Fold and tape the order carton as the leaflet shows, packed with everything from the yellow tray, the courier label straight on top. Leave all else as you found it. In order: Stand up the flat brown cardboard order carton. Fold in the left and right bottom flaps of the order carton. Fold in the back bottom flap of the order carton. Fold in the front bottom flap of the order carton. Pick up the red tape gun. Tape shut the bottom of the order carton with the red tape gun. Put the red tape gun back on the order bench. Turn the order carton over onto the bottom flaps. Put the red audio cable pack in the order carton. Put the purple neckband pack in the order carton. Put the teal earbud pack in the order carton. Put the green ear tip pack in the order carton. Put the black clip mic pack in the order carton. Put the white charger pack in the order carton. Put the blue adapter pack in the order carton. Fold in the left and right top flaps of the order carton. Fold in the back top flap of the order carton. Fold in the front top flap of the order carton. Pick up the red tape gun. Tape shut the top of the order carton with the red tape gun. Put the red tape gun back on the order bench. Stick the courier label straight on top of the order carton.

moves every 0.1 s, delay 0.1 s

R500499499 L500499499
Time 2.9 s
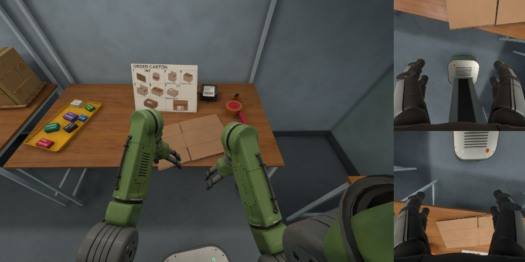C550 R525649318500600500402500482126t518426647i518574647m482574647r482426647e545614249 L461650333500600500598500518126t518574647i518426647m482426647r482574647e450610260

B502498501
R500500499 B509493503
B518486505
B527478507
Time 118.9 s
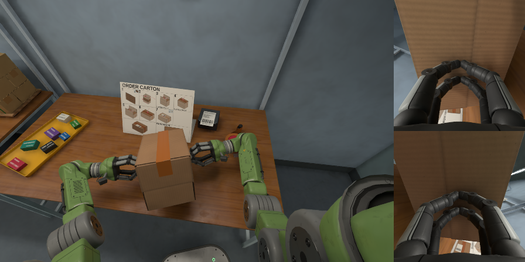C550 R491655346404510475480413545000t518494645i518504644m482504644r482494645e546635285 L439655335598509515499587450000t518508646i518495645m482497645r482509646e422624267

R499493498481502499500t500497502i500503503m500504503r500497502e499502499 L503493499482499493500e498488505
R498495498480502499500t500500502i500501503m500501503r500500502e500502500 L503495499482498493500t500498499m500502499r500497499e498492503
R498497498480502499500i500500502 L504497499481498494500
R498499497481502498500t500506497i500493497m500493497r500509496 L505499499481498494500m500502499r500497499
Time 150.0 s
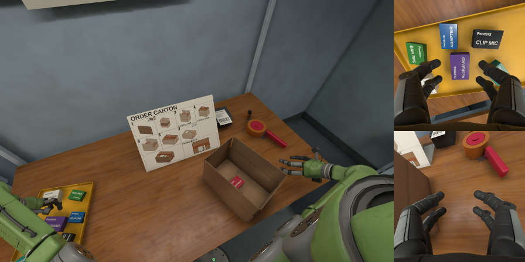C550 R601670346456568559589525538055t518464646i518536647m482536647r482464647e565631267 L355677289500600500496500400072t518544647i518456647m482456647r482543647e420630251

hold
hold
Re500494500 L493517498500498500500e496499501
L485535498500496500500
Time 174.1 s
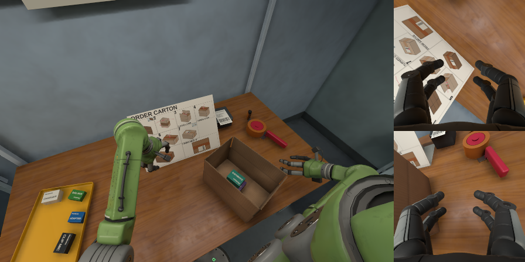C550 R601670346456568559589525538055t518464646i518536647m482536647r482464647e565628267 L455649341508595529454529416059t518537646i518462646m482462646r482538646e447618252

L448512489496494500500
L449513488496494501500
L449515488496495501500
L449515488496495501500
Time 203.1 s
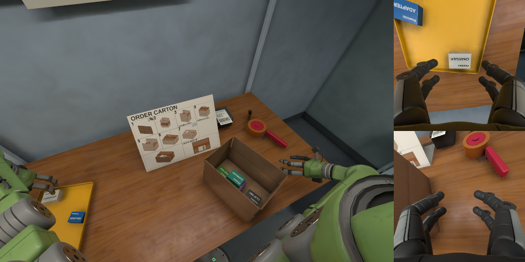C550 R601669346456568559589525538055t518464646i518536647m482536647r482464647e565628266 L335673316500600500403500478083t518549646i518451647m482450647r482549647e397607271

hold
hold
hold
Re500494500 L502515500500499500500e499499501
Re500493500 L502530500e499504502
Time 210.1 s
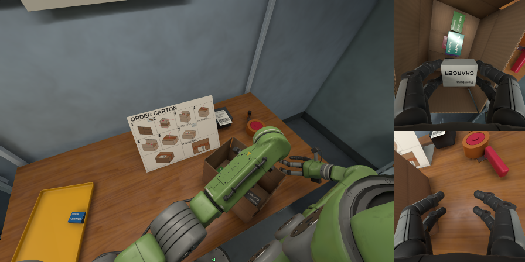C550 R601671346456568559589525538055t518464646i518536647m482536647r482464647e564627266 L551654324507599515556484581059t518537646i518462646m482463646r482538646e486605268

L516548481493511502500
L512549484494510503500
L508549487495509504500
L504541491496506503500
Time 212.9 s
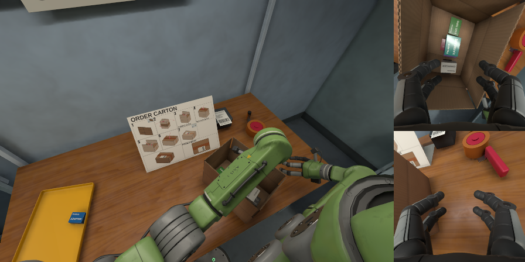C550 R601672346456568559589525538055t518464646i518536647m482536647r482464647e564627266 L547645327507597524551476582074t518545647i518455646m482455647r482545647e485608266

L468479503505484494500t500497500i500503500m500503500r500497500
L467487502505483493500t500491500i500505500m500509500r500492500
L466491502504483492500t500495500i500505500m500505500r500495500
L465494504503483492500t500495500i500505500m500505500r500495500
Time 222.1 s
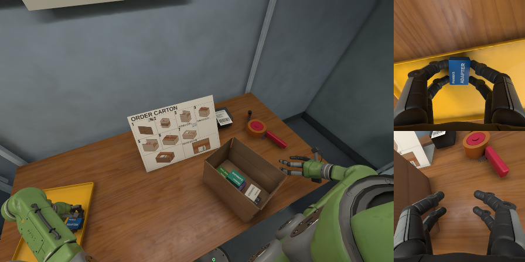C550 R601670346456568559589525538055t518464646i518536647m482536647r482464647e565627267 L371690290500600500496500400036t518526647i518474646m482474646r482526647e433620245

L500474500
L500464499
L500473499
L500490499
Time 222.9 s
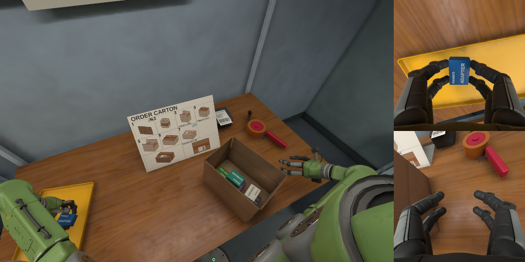C550 R601670346456568559589525538055t518464646i518536647m482536647r482464647e565627267 L371677290500600500496500400036t518526647i518474646m482474646r482526647e433616245

L512497519499501499500
L522496538497503498500
L530497545497504498500
L534498544498504499500
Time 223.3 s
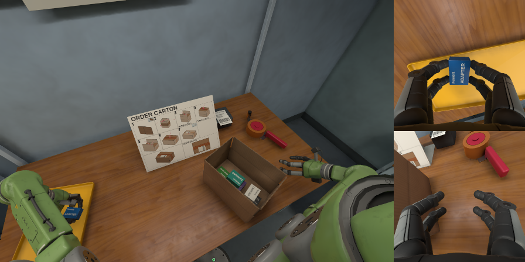C550 R601670346456568559589525538055t518464646i518536647m482536647r482464647e565627267 L376676298501600498494498400036t518526647i518474646m482474646r482526647e432615248

L536496542499504499500
L537493540501504499500
L539490537503504500500
L542488534504504501500
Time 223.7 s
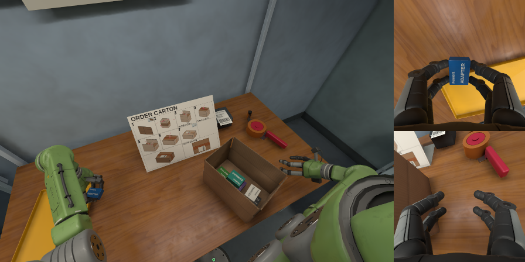C550 R601670346456568559589525538055t518464646i518536647m482536647r482464647e565627266 L391675317502600495488495401036t518526647i518474646m482474646r482526647e433612255

L545487530505504501500
L546486526506504500500
L547485522507504500500
L549484520507504501500
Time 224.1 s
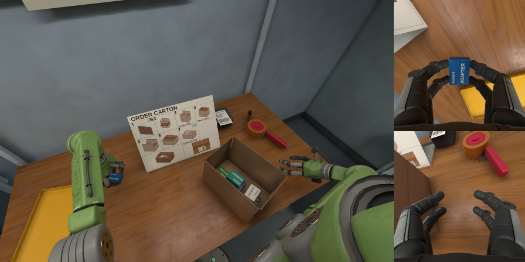C550 R601670346456568559589525538055t518464646i518536647m482536647r482464647e565627266 L410669331500600501482501402036t518526647i518474646m482474646r482526647e438610258

L550482516507505501500
L550481514507506500500
L550481511507506500500
L551481510507506500500
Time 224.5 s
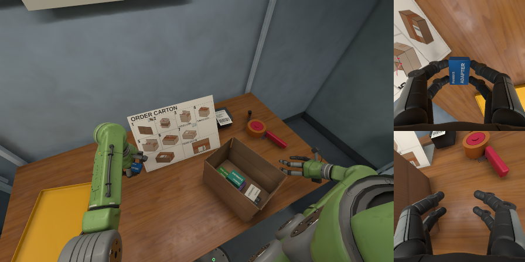C550 R601670346456568559589525538055t518464646i518536647m482536647r482464647e565627267 L432662339498599512474511404036t518526647i518474646m482474646r482526647e443608256

L551483508506507499500
L551483508505508499500
L551482507505508500500
L551480507506508500500
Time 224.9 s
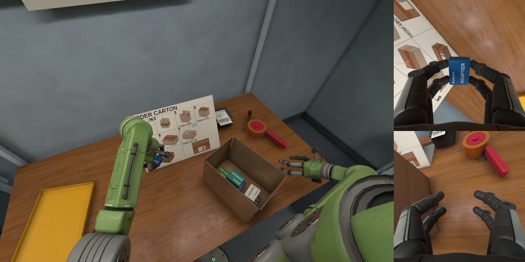C550 R601670346456568559589525538055t518464646i518536647m482536647r482464647e564627267 L455654344499598521465519408036t518526647i518474646m482474646r482526647e448608255

L550479507505509499500
L550478507505509500500
L550478507504509500500
L550479505503509500500
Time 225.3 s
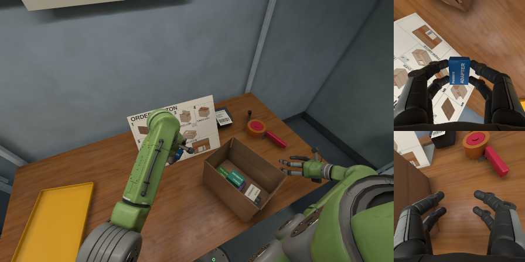C550 R601670346456568559589525538055t518464646i518536647m482536647r482464647e564627267 L477646347501596528453525415036t518526647i518474646m482474646r482526647e454606259

L551482502502509501500
L553485497501509501500
L554489492500508501500
L553495488499507501500
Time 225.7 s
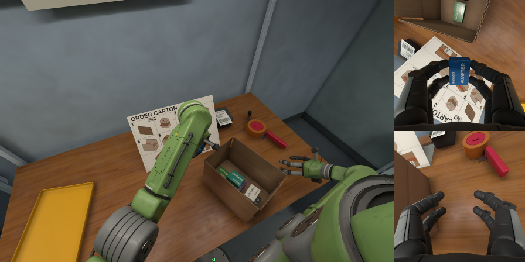C550 R601670346456568559589525538055t518464646i518536647m482536647r482464647e564627266 L500638349503595530442526423036t518526647i518474646m482474646r482526647e462601265

L553500487497507502500
L550507487496506502500
L539523489495505502500
L525540493493505502500
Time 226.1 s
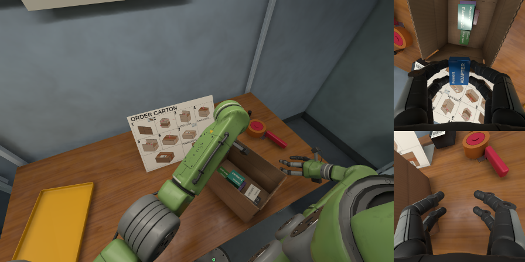C550 R601670346456568559589525538055t518464646i518536647m482536647r482464647e564627266 L523638344503596526434521428036t518526647i518474646m482474646r482526647e474596269

L511551499491504502500
L502554505490503502500
L498556506490502501500
L497555505491501500500
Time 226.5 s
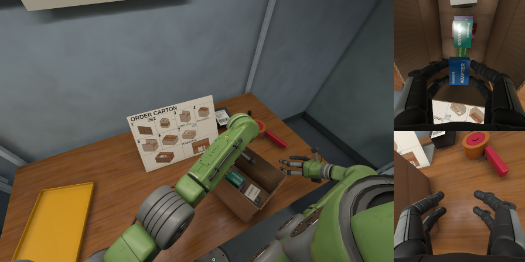C550 R601670346456568559589525538055t518464646i518536647m482536647r482464647e564627266 L531658343499599513429509430036t518526647i518474646m482474646r482526647e481599276

L497548502494501499500
L497538500496500499500
L496531499497500499500
L497525500498500498500
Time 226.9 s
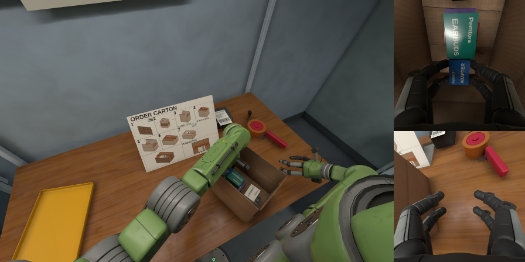C550 R601671346456568559589525538055t518464646i518536647m482536647r482464647e564627266 L530679343499600502428501431036t518526647i518474646m482474646r482526647e483602282

L498514500
L499504499
L499499499500500500500
hold
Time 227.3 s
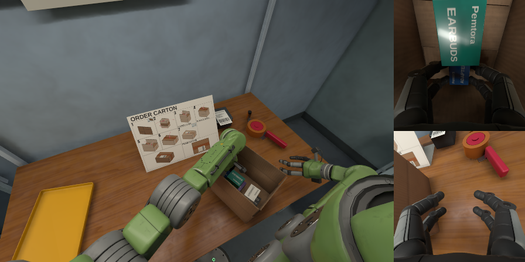C550 R601670346456568559589525538055t518464646i518536647m482536647r482464647e564627266 L530686344500600500428500431036t518526647i518474646m482474646r482526647e484604284

hold
R484485510500494496500 L499500499t500495499i500506499m500506499r500493498
R468470522499488493500 Lt500498500i500502500m500502500r500498500e500504500
R462464526499486492500 L499495499t500501500i500499500m500499500r500501500
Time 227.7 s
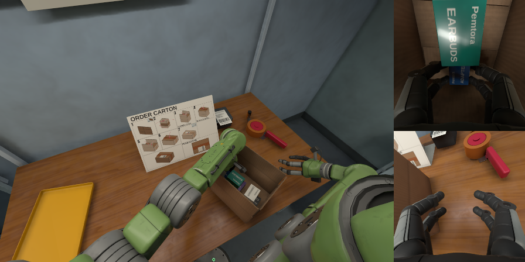C550 R598668347455569557588523541055t518464646i518536647m482536647r482464647e563627267 L530686344500600500428500431036t518526647i518474646m482474646r482526647e484604285

R462464526499486493500 L499487498501500500500t500502500i500499500m500499500r500501500e499503497
R462464526500486493500 L503468498503500499500t500502500i500498500m500498500r500502500
R462465525500485493500 L505452497505499499500t500502500i500498500m500498500r500502500
R460467523501485493500 L506444497507498499500t500505500i500495500m500495500r500506500
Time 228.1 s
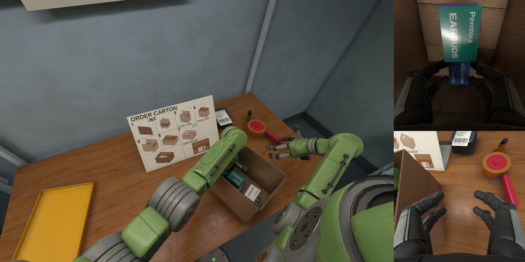C550 R582654359453575546580514558055t518464646i518536647m482536647r482464647e561621273 L531680344500600502428502431040t518528647i518472647m482472647r482528647e483605282

R458469522501486492500 L504443497508497499500t500505500
R455472520502486492500 L501443497509495498500
R452475518502486493500 L498444496510493497500
R449479515503486493500 L492445496511490496500
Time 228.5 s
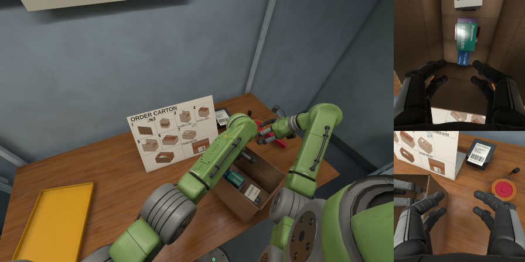C550 R564641369453580537566504575055t518464646i518536647m482536647r482464647e558615281 L532656343503599514431512428049t518533647i518467647m482468647r482533647e481600276

R447483512503486492500e485496513 L485449495512488494500
R445487508504486492500e482500511 L473461491511487494500
R444491504504487492500 L462476487510486494500
R443495500504488492500 L454489485510485493500
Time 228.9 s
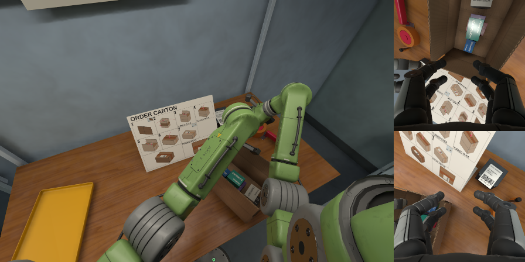C550 R542633374456584531549494587055t518464646i518536647m482536647r482464647e552612287 L526634342507595532446530422050t518533647i518467647m482467647r482533647e473598266

R442497498505488492500 L448497483509485492500t500502500i500497500m500497500r500502500
R443500496505488492500 L446499480508485492500t500508500i500492500m500492500r500508500
R444502495504488491500 L447499478506486492500t500513500i500487500m500487500r500513500
R444502494504488491500 L448499476505485493500t500516500i500484500m500484500r500517500
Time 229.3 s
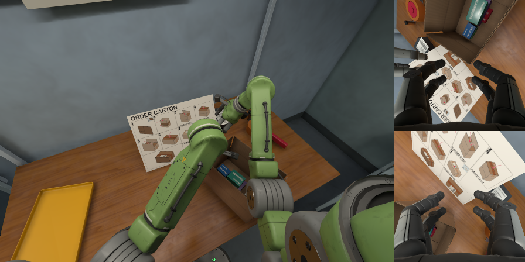C550 R518632375462588529531483594055t518464646i518536647m482536647r482464647e543612288 L506630335510588546468547418056t518536647i518464647m482464647r482536647e458608250

R443501494504488492500 L448499475504484494500t500517500i500482500m500482500r500518500
R443501494504488491500 L449499474504483494500t500517500i500482500m500482500r500518500
R444501494504489491500 L449498473504483495500t500517499i500482499m500482499r500518499
R444501494504489491500 L450497472503483496500t500515500i500483499m500483499r500517499
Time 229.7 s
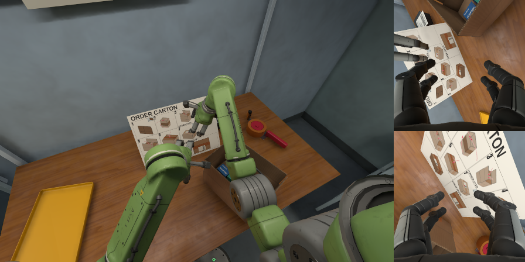C550 R493633373470591527511475596055t518464646i518536647m482536647r482464647e532612290 L484629325508583555493555417099t518558647i518443647m482443647r482557648e445613232

R446501494504489491500 L452496472503483496500t500508500r500511499
R456501494503491493500 L460496477502486497500t500506500
R469501495502493495500 L471496483501489498500
R485500497 L485498490t500501499
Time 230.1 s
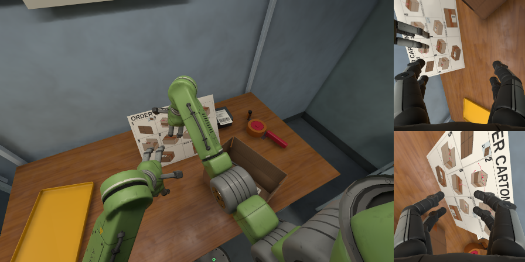C550 R471634371478593528492470595055t518464646i518536647m482536647r482464647e520609293 L464627315501580560515559421126t518573647i518426646m482426646r482574646e439617217

R496499499501499500500 L496500496
L501500499499499501500
hold
Le508532522
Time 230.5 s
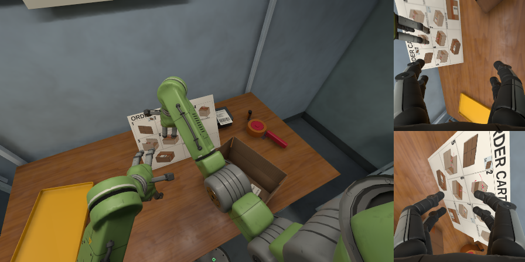C550 R467634370479594528488469594055t518464646i518536647m482536647r482464647e517608294 L460626312498580560520559422126t518574646i518426646m482426646r482574646e439618215

hold
hold
L501501499
hold
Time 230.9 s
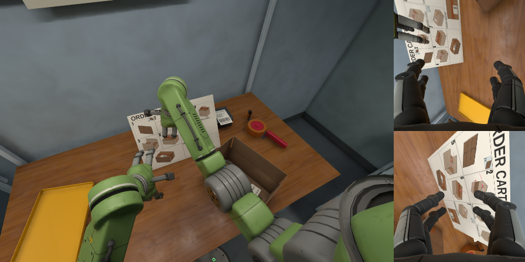C550 R467634370479594528488469594055t518464646i518536647m482536647r482464647e518608294 L460626312497580559520559422126t518574646i518426646m482426646r482574646e439618215

hold
hold
B500498501
B498494504
B496486508
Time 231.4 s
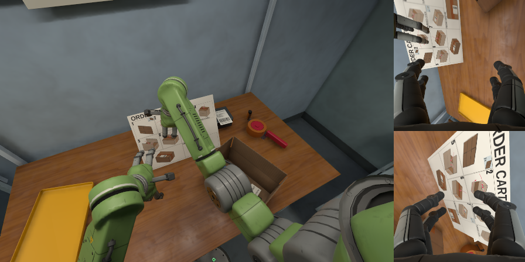C550 R467634370479594528488469594055t518464646i518536647m482536647r482464647e518608294 L460626312497580559520559421126t518574646i518426646m482426646r482574646e439618215

L503499498 B495478512
B493471517
B491465521
B490458524
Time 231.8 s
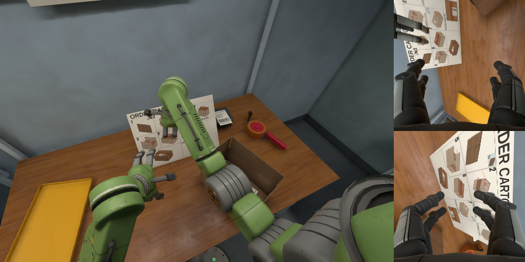C550 R468634370479594528488469594055t518464646i518536647m482536647r482464647e519608293 L461626312498580559520559421126t518574646i518426646m482426646r482574646e440618215

B489452527
B488447531
B487443534
B486439536
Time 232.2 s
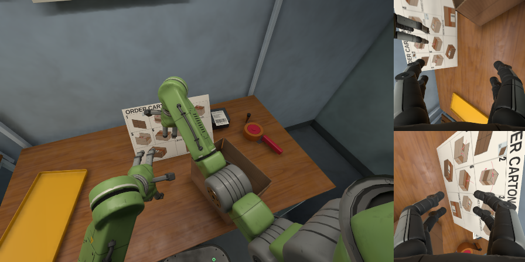C550 R467634370479594528488469594055t518464646i518536647m482536647r482464647e519608294 L461626312498580559520559421126t518574646i518426646m482426646r482574646e439618215

B485435537
B485433539
B485431540
B485430541
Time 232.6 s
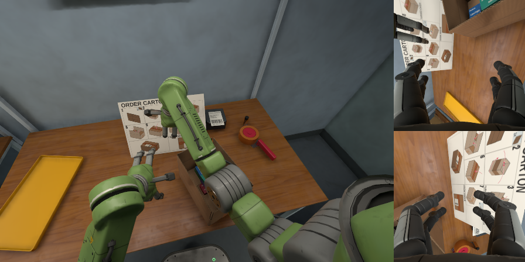C550 R467634370479594528488469594055t518464646i518536647m482536647r482464647e518608294 L460626312497580559520559422126t518574646i518426646m482426646r482574646e439618215

B485430540
B485432540
B485433539
B485435538
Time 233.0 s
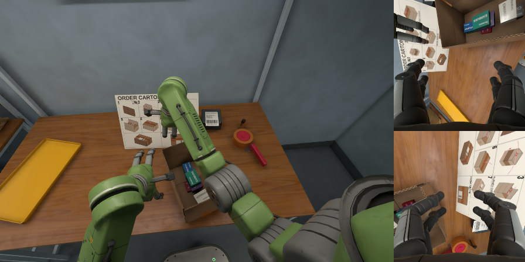C550 R466634370479594528488469594055t518464646i518536647m482536647r482464647e517608294 L460626312497580559520559421126t518574646i518426646m482426646r482574646e438618215

B486438536
B487443533
B488447531
B489452528
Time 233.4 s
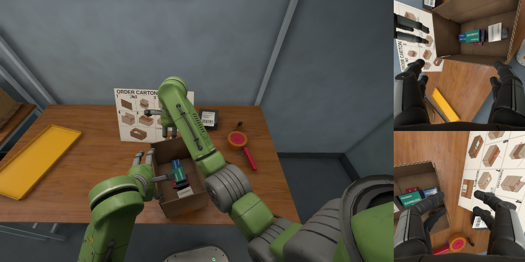C550 R466634370479594528488469594055t518464646i518536647m482536647r482464647e517608294 L460626312497580559520559422126t518574646i518426646m482426646r482574646e438618215

B490458525
B491464521
B493471517
B494478513
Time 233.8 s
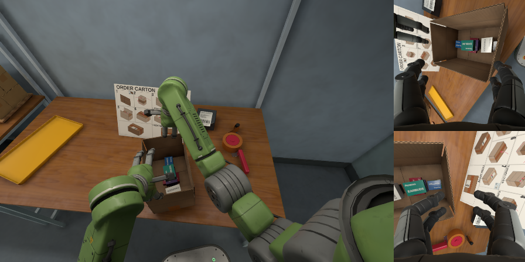C550 R466634370479594528488469594055t518464646i518536647m482536647r482464647e517608294 L460626312497580559520559421126t518574646i518426646m482426646r482574646e438618215

B496485509
B498492504
hold
hold
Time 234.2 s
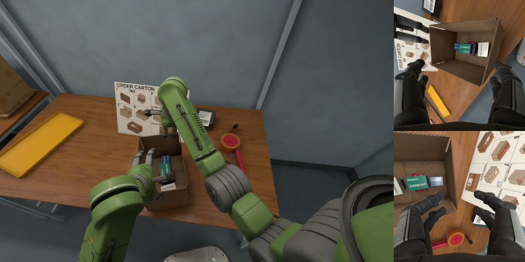C550 R466634370479593528488469594055t518464646i518536647m482536647r482464647e517608294 L460626312497580559520559421126t518574646i518426646m482426646r482574646e438618215

hold
hold
hold
hold
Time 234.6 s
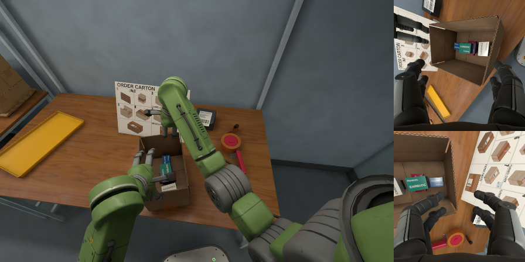C550 R467634370479594528488469594055t518464646i518536647m482536647r482464647e518608293 L460626312497580559520559421126t518574646i518426646m482426646r482574646e439618215

hold
hold
hold
R498517498 L498507498
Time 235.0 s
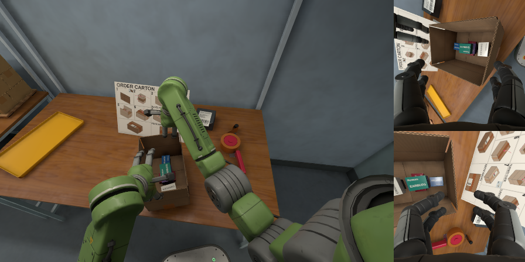C550 R467634370479594528488469594055t518464646i518536647m482536647r482464647e517608294 L460626312497580559520559421126t518574646i518426646m482426646r482574646e438618215

R497531497 L496512497
R498524498 L497509498
R500507499
hold
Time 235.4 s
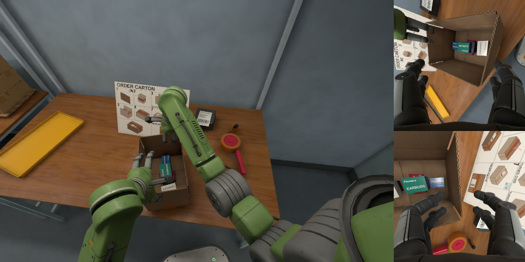C550 R466643370479594528488469594055t518464646i518536647m482536647r482464647e518612292 L459630312497580559520559421126t518574646i518426646m482426646r482574646e438619212

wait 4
L501499499
hold
hold
hold
R501510498495500499500 L501514502497500499500
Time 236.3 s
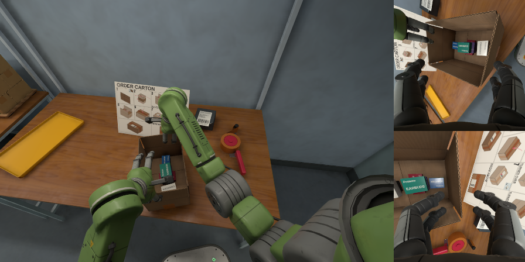C550 R466643370479594528488469594055t518464646i518536647m482536647r482464647e518612292 L459630312497580559520559421126t518574646i518426646m482426646r482574646e438619212

R501519497491499499500 L500527506493501498500
R502517493492498499500 L499524513492501498500
R503510487496499500500 L498514518493500498500
R505507483497498500500 L497510518494499499500
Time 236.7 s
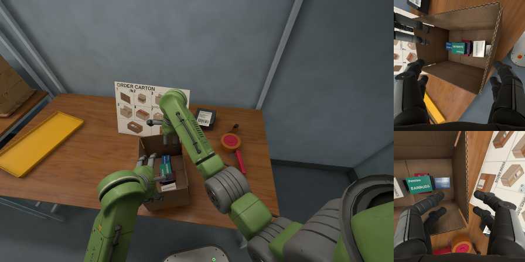C550 R466650367480596519486479597055t518464646i518536647m482536647r482464647e518611294 L459639316500586551521550416126t518574646i518426646m482426646r482574646e441620215

R505505483498496500500 L496508514496499499500
R503504489 L498505508498499499500t500500501
Rm500499500
Ri500498500
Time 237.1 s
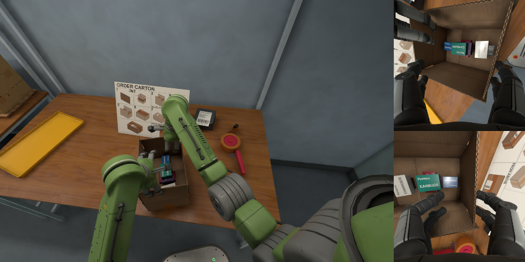C550 R467652362479596516483480597057t518464646i518537646m482537646r482464647e520614290 L457642321501589546523545414126t518575646i518426646m482426646r482575646e444620224

R501501500i500497500m500498500 Lt500498501r500498501
R501501499499499499500 L500501501
R502503495498498499500i500497500m500497500 L499505505499499500500e502504507
R503506490496497499500 L498509510497499500500t500497501e503507515
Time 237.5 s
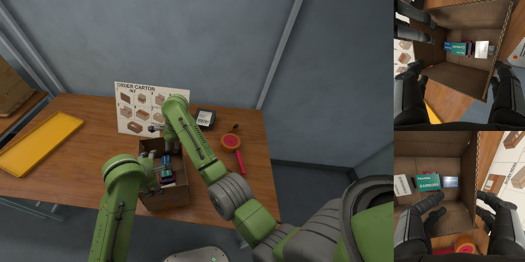C550 R467652362480597515482481597057t518464646i518537646m482537646r482464647e520613290 L457642322501589546523544413126t518575646i518426646m482426646r482575646e445620224

R504508487494496499500i500496500 L498511513498500500500e503508515
R504510486493497499500 L499511515500502500500r500497501e503507512
R503512486492502498500m500496500 L500514516499505500500e502506513
R502514486492505498500i500496500 L501517516498507500500t500498501e502505515
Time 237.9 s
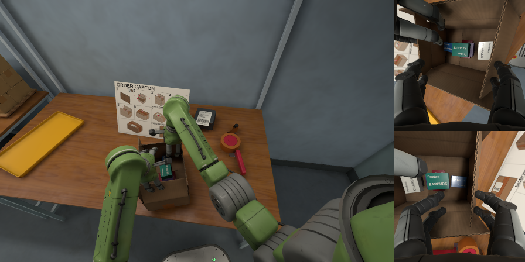C550 R469654357480598507478488597056t518464646i518536646m482537646r482464647e520613290 L456646328502591542522541411126t518574647i518426646m482426646r482575646e446621231

R501515488492504498500 L500520515496505499500e502504517
R502515490492502498500m500497501 L499522514495502499500r500498501e501503518
R502511493i500501500 L498524513495501499500t500501499r500499501e501502517
R502508495497500500500i500502500 L498523510495500499500t500502499r500500501e501502515
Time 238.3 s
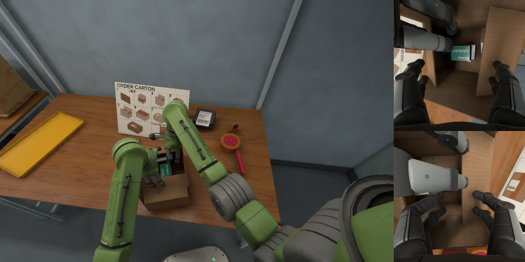C550 R469660352483599499483498598053t518464646i518533646m482535646r482464647e520613290 L456655334506594534517533407126t518572647i518426646m482426646r482572647e447623239

R501505496 L499520506495500499500e500502514
R501500499499500502500i500502500e500502500 L500516503495500499500e500500511
R500484507498500508500 L500510501497500499500
R500468515496500515500m500498500
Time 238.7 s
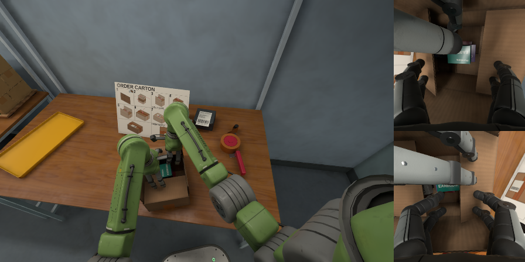C550 R469658353478598497482499598055t518464646i518535646m482534647r482464647e521613290 L456663336508596525518523404126t518574646i518426646m482425646r482574647e447623246

R503461517496500518500m500499500 Lr500499500
R507463515497500519500m500502500 Lm500502501
R512470510496500519500 L500504499499500500500r500499500
R517475505496500519500 L500506500496500499500
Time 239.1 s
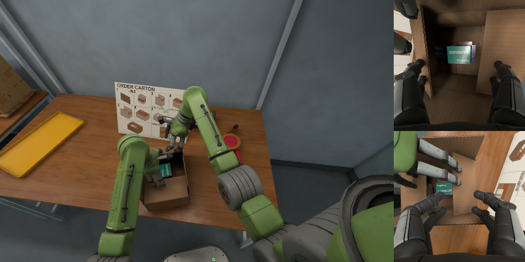C550 R470645359456589492482500598055t518464646i518535646m482534647r482464647e525609294 L456663336508596525517524404126t518574646i518426646m482424645r482574647e447623246

R521481500497500519500 L500509501493500499500m500504502
R522486496497500519500 L500511501492500498500
R522492492496500519500 L500512501491500498500m500505502
R521496489496500519500t500497500i500503500m500504500r500497500 L500512501490500498500m500505502
